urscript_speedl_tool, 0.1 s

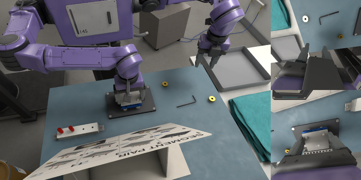R -32 563 363, 0 100 -1, -98 0 -18, 82. L 266 497 480, -1 100 0, -99 -1 16, 46. Base. Camera 1537, -2 81 58, 100 2 0

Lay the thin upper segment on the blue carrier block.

speedl(in_tool([0.014, -0.019, 0.000, 0.00, 0.00, 0.00]), a=5) # right
rq_move(60) # right
speedl(in_tool([0.000, 0.000, 0.000, 0.00, 0.00, 0.00]), a=5) # left
rq_move(130) # left
set_base([0.000, 0.000, 0.00])
